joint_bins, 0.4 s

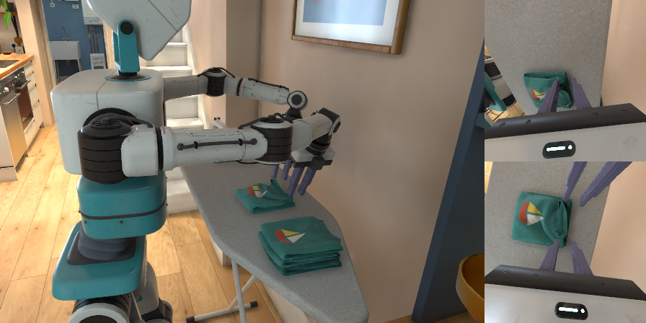R joints 88 -6 -95 41 -69 79 -57, 532 95 930, -15 29 -94, 97 22 -9, 31. L joints 92 35 -100 67 113 -89 -50, 513 213 932, -26 -21 -94, 95 14 -29, 31. Torso joints 389. Base. Camera 156 -852 1434, 19 91 -38, 98 -20 2

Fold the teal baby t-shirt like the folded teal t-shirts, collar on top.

135 131 131 134 130 133 133 69 136 138 130 148 122 132 139 74 128 128 128 128
